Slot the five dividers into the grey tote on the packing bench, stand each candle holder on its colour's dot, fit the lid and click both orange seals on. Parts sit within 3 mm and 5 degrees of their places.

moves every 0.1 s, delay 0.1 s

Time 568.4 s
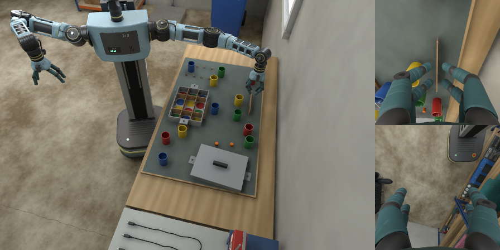C553 R323725494500600500599500513112t519434631i519566631m481566631r481434631e283683558 L596759509496599483598501478016t519516631i519484631m481484631r481516631e534705559

hold
hold
L499515501
L499529500499501500500
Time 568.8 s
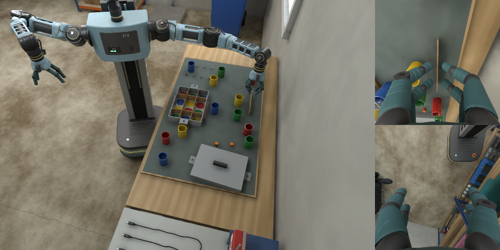C553 R323725494500600500599500513112t519434631i519566631m481566631r481434631e283683558 L596759508496598483598501478016t519516631i519484631m481484631r481516631e534705559

L499535500
L499530500t500495500i500506500m500504500r500496500
L499519501500500499500
L499511501t500495500m500504500r500496500
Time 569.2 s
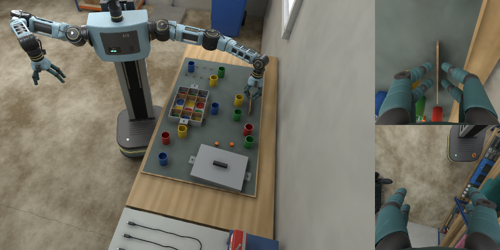C553 R324725494500600500599500513112t519434631i519566631m481566631r481434631e283683558 L596770508495598483597501477011t519513631i519486631m481485631r481515631e534708558

Lt500495500i500506500m500504500r500496500
Lt500495500i500506500m500504500r500496500
Lt500495500i500506500m500504500r500496500
Lt500500499i500501499m500504500r500496500
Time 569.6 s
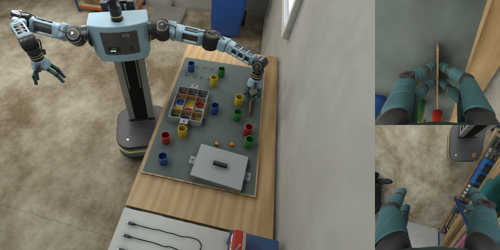C553 R323725494500600500599500513112t519434631i519566631m481566631r481434631e283683558 L596772508496598483597500477000t519508632i519492632m481490631r481510631e534709558

Lt500500499m500504500r500496500
Lt500498499i500503499m500500499r500499500
Lt500492498i500511496m500506497r500494497
L499498501t500488495i500518492m500513493r500487493
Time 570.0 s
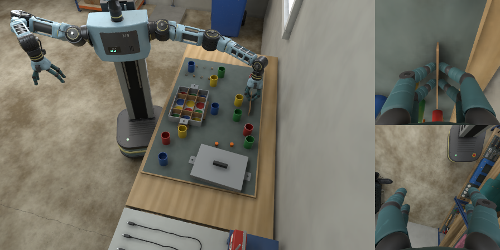C553 R323725494500600500599500513112t519434631i519566631m481566631r481434631e283683558 L596772508496598483597500477000t519508631i519492632m481491631r481508631e534709558

L498489501t500486493i500522488m500519490r500482490
L497478500500501500500m500518491
L492462499500504500500
L485451498499508500500i500521489
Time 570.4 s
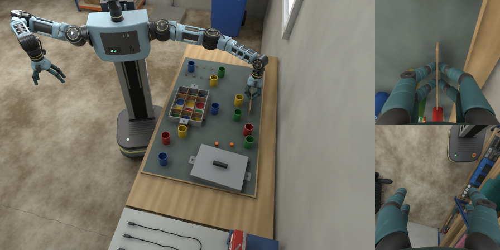C553 R324725494500600500599500513112t519434631i519566631m481566631r481434631e283683558 L595766508496598483597500476000t519506631i519493631m481493630r481507630e534707560

L474450496499513500500
L466457495499518501500
L460470494499521501500
L459480494499522501500
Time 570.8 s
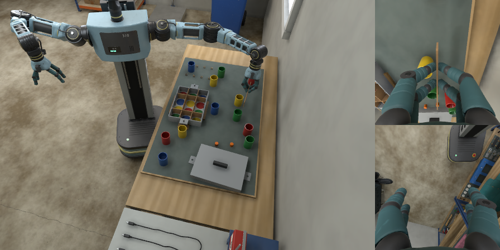C553 R323725494500600500599500513112t519434631i519566631m481566631r481434631e283683558 L587752506493598483592499461000t519506631i519493631m481493630r481507630e535703567

L458490493499522501500
L458495493499523502500
L458498493499523502500
L458499493500523502500
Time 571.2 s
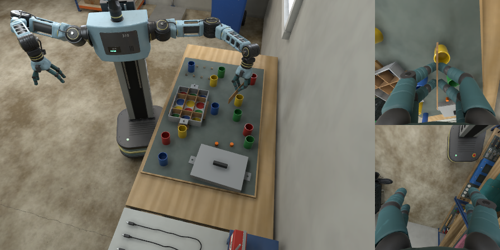C553 R323726494500600500599500513112t519434631i519566631m481566631r481434631e283683558 L572748504489598485578499438000t519506631i519493631m481493630r481507630e535700574

L458500493500522501500
L458500493499522502500
L458500493499522502500
L458499493499523502500
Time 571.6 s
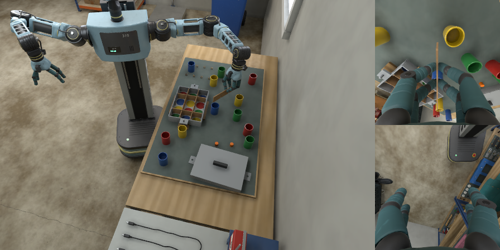C553 R323726494500600500599500513112t519434631i519566631m481566631r481434631e283683558 L558748501484598488559499419000t519506631i519493631m481493630r481507630e535699577

L458499492500523502500
L459499492500522501500
L459500492500522501500
L459500493499522501500
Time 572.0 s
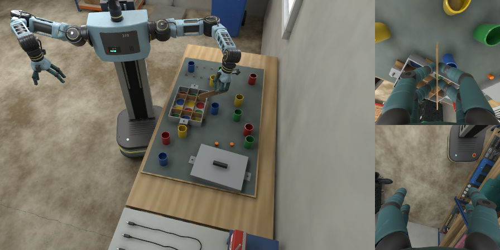C553 R323726494500600500599500513112t519434631i519566631m481566631r481434631e283683558 L543748498480598493535500406000t519506631i519493631m481493630r481507630e535699576

L459500493499522502500
L459500493500522502500
L459502492500522502500
L459505492500522502500
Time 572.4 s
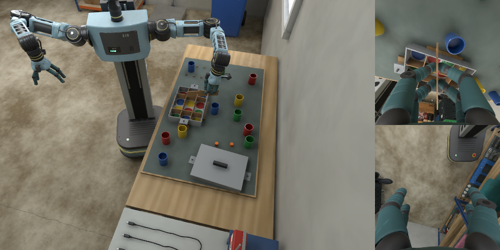C553 R323725494500600500599500513112t519434631i519566631m481566631r481434631e283683558 L529748496478597498509500400000t519506631i519493631m481493630r481507630e535700574

L460510493500521501500
L463515494500520501500
L472519495500515501500
L482519497500509501500e500503491
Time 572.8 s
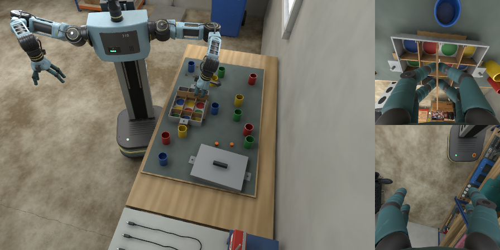C553 R323726494500600500599500513112t519434631i519566631m481566631r481434631e283683558 L514753493477597505481500402000t519506631i519493631m481493630r481507630e535704566

L492513499500504501500
hold
L499502501
hold
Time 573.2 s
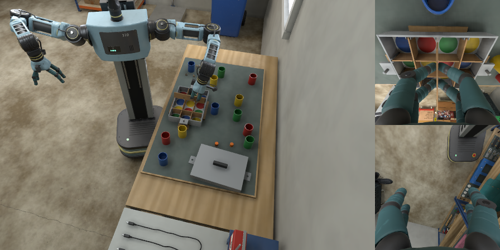C553 R323726494500600500599500513112t519434631i519566631m481566631r481434631e283682559 L512757492476597506478500403000t519506631i519493631m481493630r481507630e535704565

hold
L500505501500501500500
L501510501500501499500
L501512501
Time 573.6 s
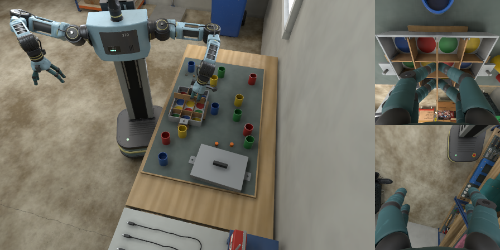C553 R323726494500600500599500513112t519434631i519566631m481566631r481434631e283682559 L512758492477597506477500403000t519506631i519493631m481493630r481507630e535705565

L500511501
L502508501
L504505500
L504503500
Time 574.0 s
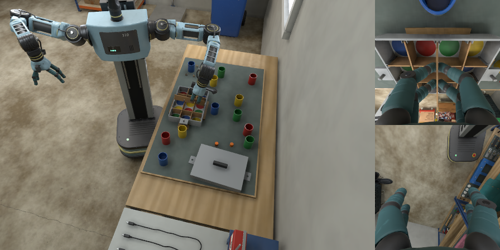C553 R323726494500600500599500513112t519434631i519566631m481566631r481434631e283682559 L513762492477597506477501403000t519506631i519493631m481493630r481507630e535705565

L501502500500500499500
L500503501499500497500
L499504501499500495500
L498508502499500495500
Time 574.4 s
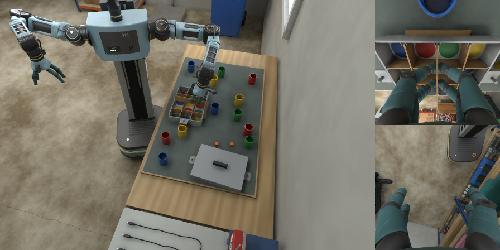C553 R323726494500600500599500513112t519434631i519566631m481566631r481434631e283682559 L513763492479598506477501403000t519506631i519493631m481493630r481507630e535705565

L497513502499500496500
L498517501
L498519501
L499516501
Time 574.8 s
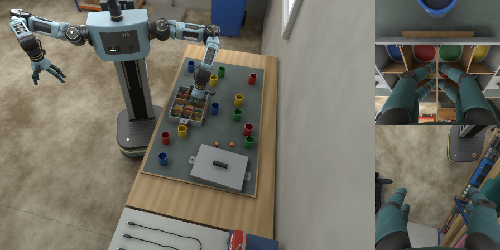C553 R323726494500600500599500513112t519434631i519566631m481566631r481434631e283682559 L512768492483598505477501403000t519506631i519493631m481493630r481507630e535706565

L499512501
L500506501
hold
hold
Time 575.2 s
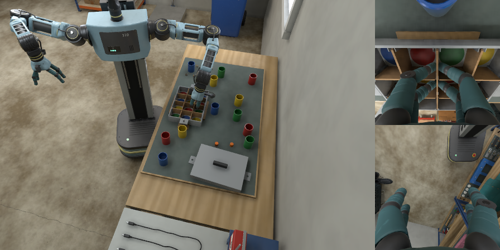C553 R323726494500600500599500513112t519434631i519566631m481566631r481434631e283682559 L512771492483598505477501403000t519506631i519493631m481493630r481507630e535707565

hold
hold
L500500501
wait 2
Lt500494497i500511495m500509496r500491496
L500499501t500499500i500499500m500501500r500501500
Lt500502500i500498500m500498500r500502500
Lt500504500i500496500m500496500r500504500
Lt500508500i500493500m500493500r500507500
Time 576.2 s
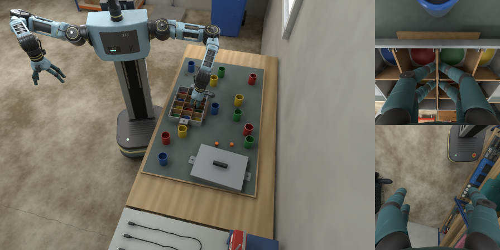C553 R323726494500600500599500513112t519434631i519566631m481566631r481434631e283682559 L512771493483598505477501403002t519508631i519491632m481491631r481509631e535707565

Lt500507500i500493499m500492500r500507500
Lt500504500i500496500m500496501r500504501
L500498501
L501491501
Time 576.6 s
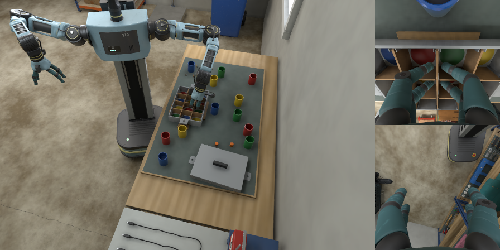C553 R323726494500600500599500513112t519434631i519566631m481566631r481434631e283682559 L512771493483598505477501403014t519515631i519485631m481485631r481515631e535707565

L504482500500500499500
L513472498499500497500
L524467496499500496500t500505500i500495500m500495500r500505500
L537472493498500494500t500515500i500485500m500485500r500515500
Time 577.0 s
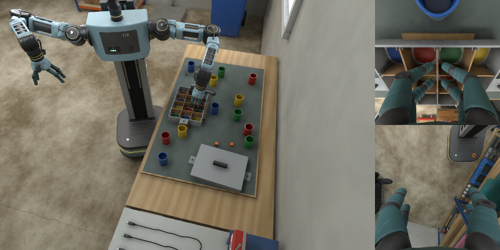C553 R323726494500600500599500513112t519434631i519566631m481566631r481434631e283682559 L515765492485599504477501403015t519515631i519484632m481485631r481515631e535705565

L546482491498500492500
L550492490498500491500
L548497490498500491500i500496499
L539499493498500492500
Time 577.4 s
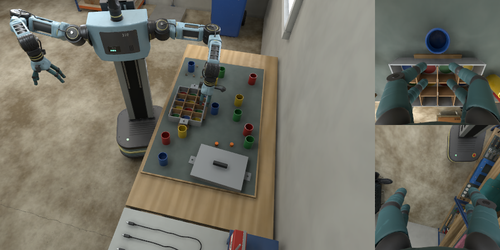C553 R323726494500600500599500513112t519434631i519566631m481566631r481434631e283682559 L529759489492600502477500403042t519529631i519471632m481472632r481528632e535705564

L528499495498500494500
L516500498
hold
hold
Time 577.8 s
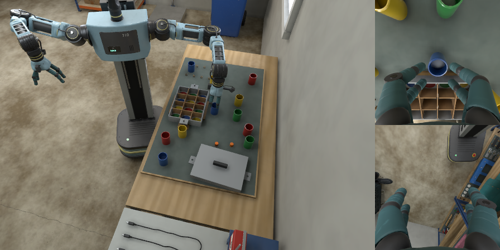C553 R323725494500600500599500513112t519434631i519566631m481566631r481434631e283682559 L540758486499600500477500403044t519530631i519470631m481470632r481530631e534705563

hold
hold
L499511500
L499521500t500495500i500505500m500506500r500494500
L499522500
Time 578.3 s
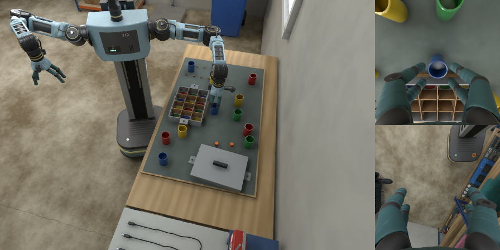C553 R323726494500600500599500513112t519434631i519566631m481566631r481434631e283682559 L541759486500600500477500403044t519530631i519470631m481470632r481530631e534706563

L499514500t500495500i500505500
L499506501t500495500i500505500m500506500r500494500
Lt500495500i500505500m500506500r500494500
L500500501t500495500i500505500m500506500r500494500
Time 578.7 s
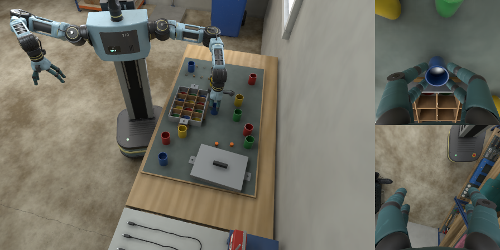C553 R323726494500600500599500513112t519434631i519566631m481566631r481434631e283682559 L540766486500600500477500403032t519524631i519476631m481477632r481523631e534707562

Lt500498499i500501499m500503499r500498499
Lt500495498i500508498m500509497r500492497
Lt500491497i500514496m500515495r500485495
Lt500488496i500517494m500518493r500482493
L499497501i500516495m500517494r500483494
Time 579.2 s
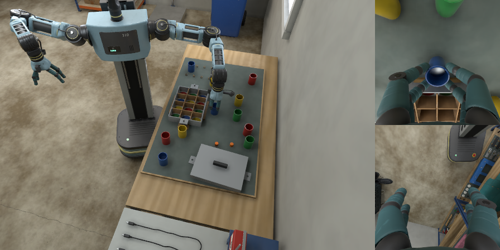C553 R323726494500600500599500513112t519434631i519566631m481566631r481434631e283682559 L540766486500600500477500403028t519522631i519478631m481479631r481520631e534707562

L499488502r500484494
L498476504
L494462510
L488453519
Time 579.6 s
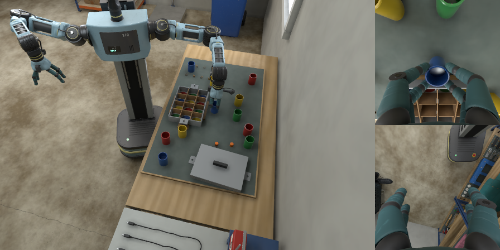C553 R323726494500600500599500513112t519434631i519566631m481566631r481434631e283682559 L540761486500600500477500403027t519521630i519478631m481479631r481520631e534706563

L480457532
L473468544
L469483551
L468492552e492478549
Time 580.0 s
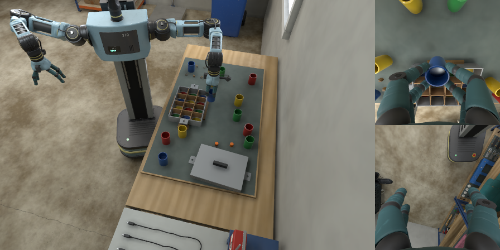C553 R323725494500600500599500513112t519434631i519566631m481566631r481434631e283682559 L532747500501600499477499403027t519521630i519478631m481479631r481520631e535698577

L473498544e491484540
L480500532501499501500
L488500519
hold
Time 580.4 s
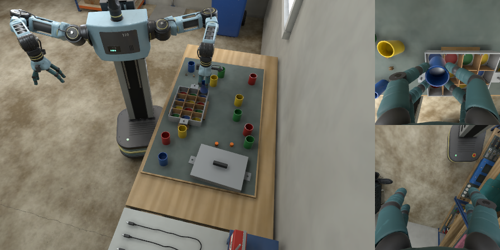C553 R323726494500600500599500513112t519434631i519566631m481566631r481434631e283682558 L524747512501600499477499403027t519521630i519478631m481479631r481520631e532693589

hold
hold
hold
L500509501
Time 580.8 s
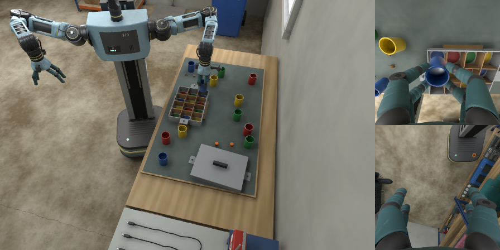C553 R323726494500600500599500513112t519434631i519566631m481566631r481434631e283682558 L524747513500600500478500403027t519521630i519478631m481479631r481520631e532693589

L500520501
L500532501
L500536501
L500534501
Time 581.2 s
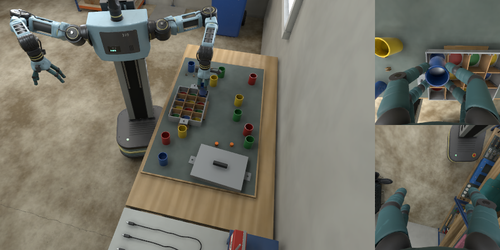C553 R323726494500600500599500513112t519434631i519566631m481566631r481434631e283682558 L524756513500600500478500403027t519521630i519478631m481479631r481520631e532693588

L500528501
L499519502
L499511502t499492498i500512496m500513496r500488496
Lt500497499i500504499m500504499r500496499
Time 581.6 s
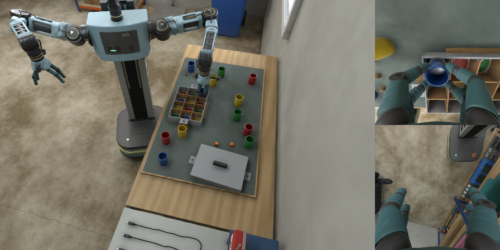C553 R323726494500600500599500513112t519434631i519566631m481566631r481434631e283682558 L524765513500600500478500403027t519522631i519478631m481479631r481520631e532693587

L500500501t500501500i500499500m500499500r500501500
Lt500503500i500497500m500497500r500503500
Lt500504500i500496500m500496500r500504500
hold
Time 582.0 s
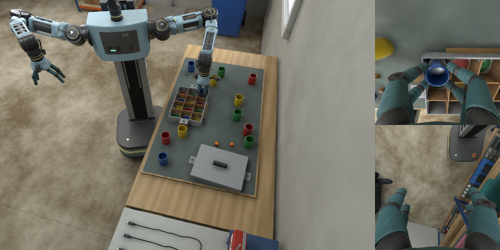C553 R323726494500600500599500513112t519434631i519566631m481566631r481434631e283682558 L524765513500600500478500403032t519524631i519476631m481477631r481523631e532693587

hold
Lm500497500r500503500
L500498501i500499500
L501488502t499501500
L505478503
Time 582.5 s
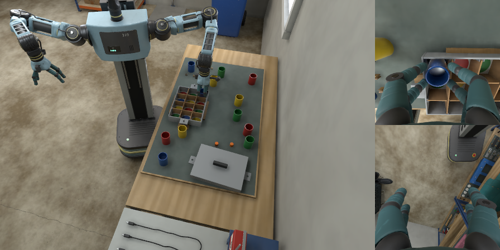C553 R323726494500600500599500513112t519434631i519566631m481566631r481434631e283682558 L524764513500600500478500403038t519527631i519473631m481473631r481527631e532693588

L521473510
L539475518t500503500i500497500m500498500r500503500e492492521
L553482525e491493522
L560490529m500498500e492495518
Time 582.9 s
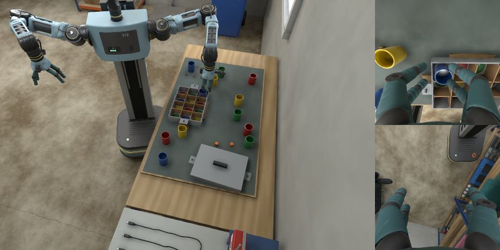C553 R323726494500600500599500513112t519434631i519566631m481566631r481434631e283682558 L533756517500600500478500403041t518529631i519472631m481472631r481528631e531691592

L562496530
L562499529
L562499529500501499500
L563499529
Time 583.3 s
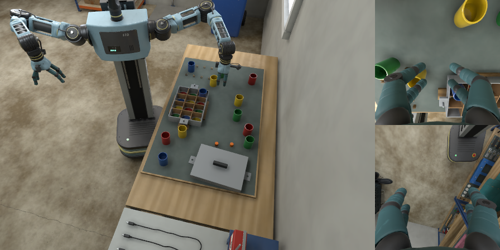C553 R323725494500600500599500513112t519434631i519566631m481566631r481434631e283682559 L558754527499600500477499403044t519530631i519470631m481470631r481530631e528689597

L563500529
L563500529
L562501529e508511485
L562501528
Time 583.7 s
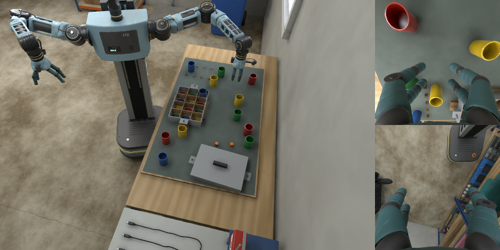C553 R323725494500600500599500513112t519434631i519566631m481566631r481434631e283682559 L577754536499600499477499403044t519530631i519470631m481470631r481530631e529690595

L561503528
L558505526
L545509521
L531512514
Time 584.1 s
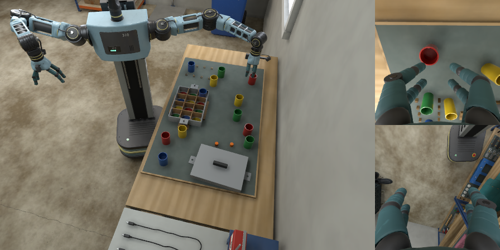C553 R323725494500600500599500513112t519434631i519566631m481566631r481434631e283682559 L599755545499600499477499403044t519530631i519470631m481470631r481530631e533695586

L516509508
hold
L501501501
hold
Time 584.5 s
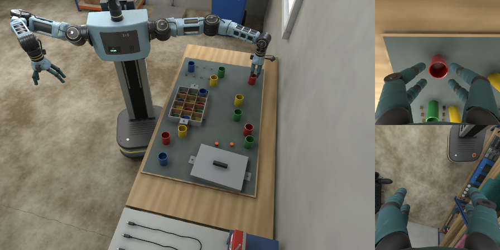C553 R323725494500600500599500513112t519434631i519566631m481566631r481434631e283682558 L605758548500600500477499403044t519530631i519470631m481470631r481530631e534699578

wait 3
L499499500
L498498500
hold
hold
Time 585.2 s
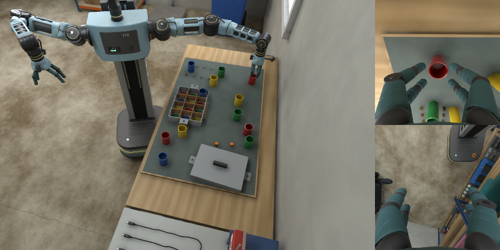C553 R323725494500600500599500513112t519434631i519566631m481566631r481434631e283682558 L605759548500600500477500403044t519530631i519470631m481470631r481530631e534699578

hold
L498512500
L497522499t500496500i500505500m500505500r500495500
L497522499
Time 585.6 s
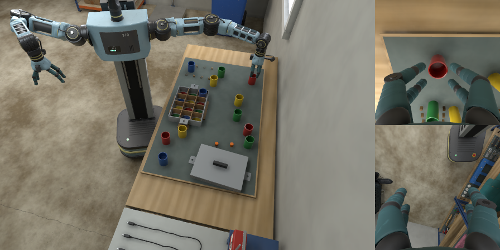C553 R323725494500600500599500513112t519434631i519566631m481566631r481434631e283682558 L604759548500600500477500403044t519530631i519470631m481470631r481530631e534699579

L498514500t500496500m500505500r500495500
Lt500496500i500505500m500506500r500495500
L499501501t500496500i500505500m500506500r500495500
Lt500496500m500506500r500495500
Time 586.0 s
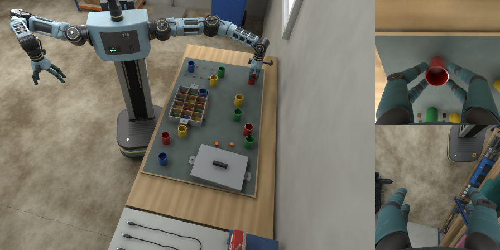C553 R324725494500600500599500513112t519434631i519566631m481566631r481434631e283682558 L604766547500600500477500403034t519525631i519475631m481476631r481524631e534700578

Lt500501500i500501500m500501499r500499500
Lt500497499i500506498m500507497r500493498
Lt500492498i500512496m500513495r500487496
Lt500489497i500516495m500517494r500483494
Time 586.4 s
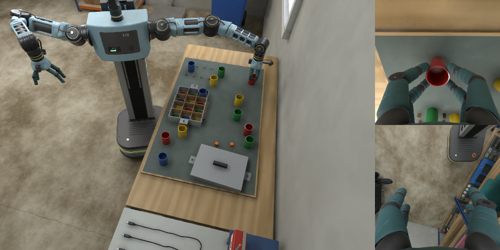C553 R323725494500600500599500513112t519434631i519566631m481566631r481434631e283682558 L604766547500600500477500403030t519524631i519478631m481478631r481522631e535700578

L499497501t500492498i500513496m500514496r500486495
L497488500
L494476498t500492498
L483464491
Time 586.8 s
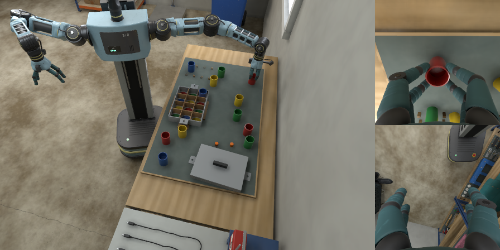C553 R324725494500600500599500513112t519434631i519566631m481566631r481434631e283682558 L604764547500600500477500403028t519522630i519479630m481479631r481521631e534699578

L471457484
L458460476t500491497i500515495m500516495r500485495
L449469471e492489526
L443480468
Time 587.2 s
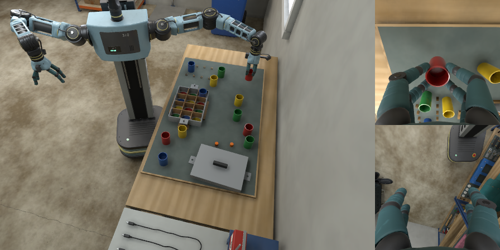C553 R323725494500600500599500513112t519434631i519566631m481566631r481434631e283682558 L591749540501600500477500403027t519522630i519479630m481480631r481521631e532693589

L441488466
L441494466
L440498465
L440499465
